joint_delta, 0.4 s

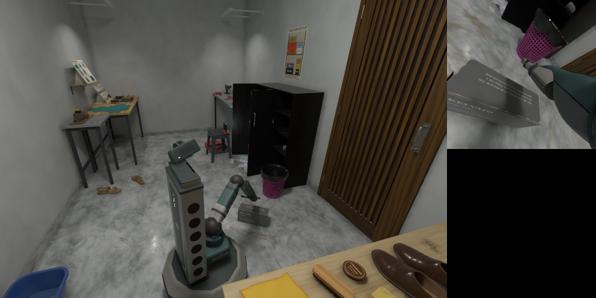R joints -27 52 91 1 0, 629 313 203, 0 0 -100, 89 46 0, 31, tips 58 102 75, 27 143 97, 4 153 102. Torso joints 7. Base. Camera -348 -885 1460, 44 80 -41, 88 -48 0

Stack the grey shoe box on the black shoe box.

R500500500500500565t472372538i494487509m500480506 B500500500
